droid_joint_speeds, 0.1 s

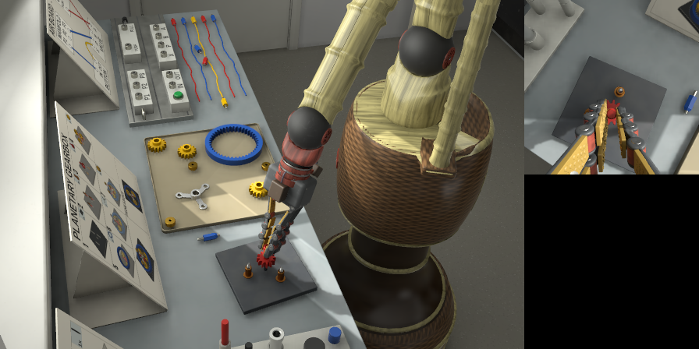R joints -59 -6 58 87 -6 22 6, 337 488 95, 20 26 -95, 84 -54 3, 12. Torso joints 144. Base. Camera 265 1357 1085, 8 -73 -67, -99 -14 4

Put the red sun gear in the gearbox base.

[0.01, 0.05, 0.04, -0.01, -0.01, -0.08, 0.00, 1.00, 0.000, 0.000, 0.000, 0.00]
